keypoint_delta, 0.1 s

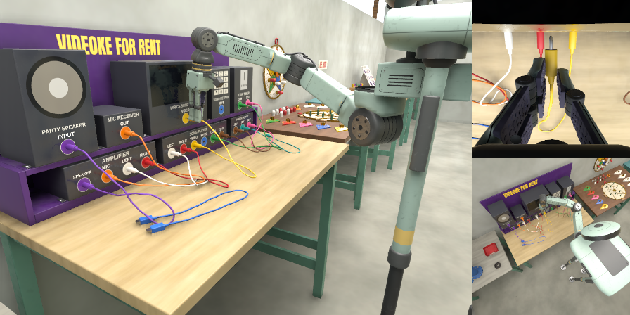R -130 196 1071, -13 99 7, 53 0 85, 13. Base. Camera 369, 0 31 95, 100 -1 0

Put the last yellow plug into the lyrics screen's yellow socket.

R495499503506500511493500489 B500500500
